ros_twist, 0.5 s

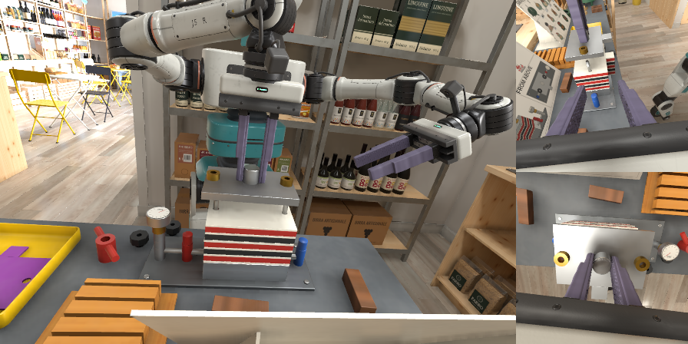R 539 -107 1075, 0 0 -100, -27 -96 0, 29. L 542 140 1094, -15 -85 -50, -98 18 0, 56. Base. Camera 955 -232 1265, -87 29 -39, 26 96 12

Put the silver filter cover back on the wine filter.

right_twist: {linear: {x: -0.001, y: 0.013, z: -0.007}, angular: {x: 0.00, y: 0.00, z: 0.00}}
right_gripper: {position: 0.000}
left_twist: {linear: {x: 0.000, y: 0.000, z: 0.000}, angular: {x: 0.00, y: 0.00, z: 0.00}}
left_gripper: {position: 0.056}
cmd_vel: {linear: {x: 0.000, y: 0.000}, angular: {z: 0.000}}
